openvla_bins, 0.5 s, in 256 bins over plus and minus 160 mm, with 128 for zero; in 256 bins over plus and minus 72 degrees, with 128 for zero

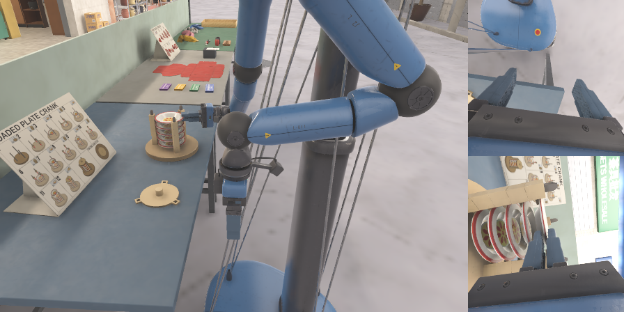R -211 -167 1342, -98 7 -17, 2 -87 -50, 10. L 2 144 733, -1 87 50, -6 50 -86, 94. Base. Camera 681, 1 -87 -50

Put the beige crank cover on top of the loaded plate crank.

139 128 130 128 128 127 46 128 128 128 128 128 128 255 128 128 128
